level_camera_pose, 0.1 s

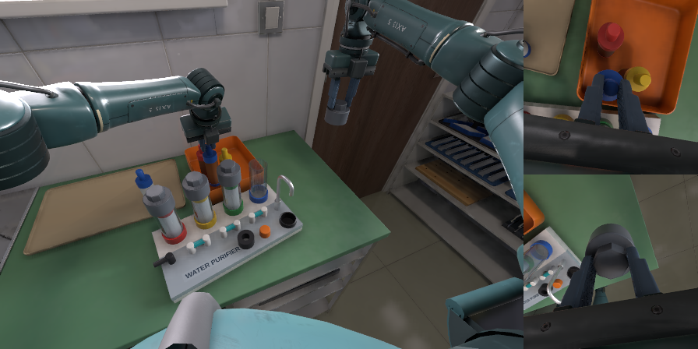R 207 261 561, -1 100 0, 98 1 19, 36. L -151 364 509, -19 91 38, 89 -1 46, 17. Base. Camera 1360, 0 68 73, 100 0 0
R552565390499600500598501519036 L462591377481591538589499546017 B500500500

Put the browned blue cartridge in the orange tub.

R552565390499600500598501519027 L463598377481590538589500546000
